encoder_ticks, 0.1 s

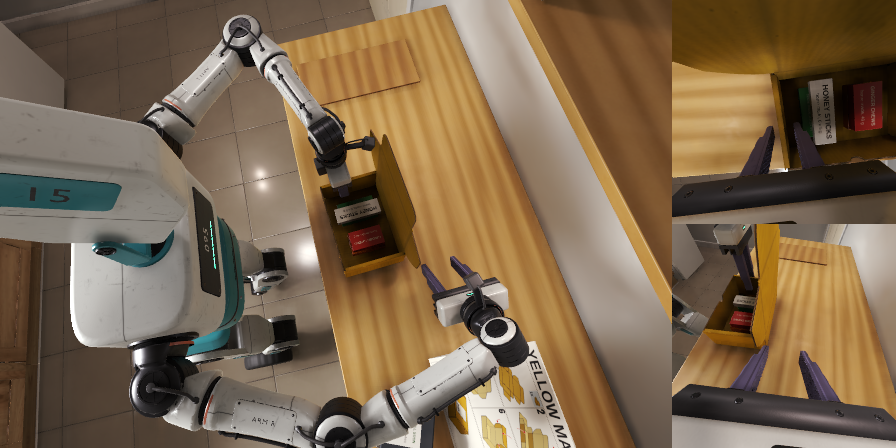R joints 87 28 -74 49 119 -87 -71, 602 -116 1000, -7 66 -75, 100 6 -4, 56. L joints 97 43 -96 112 91 -86 73, 432 169 916, 6 0 -100, 7 -100 0, 36. Torso joints 338. Base. Camera 399 -259 1852, -1 33 -94, 98 -20 -8
3033,2366,1204,2606,3398,1054,1244,56,3154,2541,952,3326,3082,1075,2877,36,338,0,0,2048

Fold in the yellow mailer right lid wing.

3033,2366,1204,2605,3398,1054,1244,56,3154,2541,952,3326,3082,1074,2877,0,338,0,0,2048
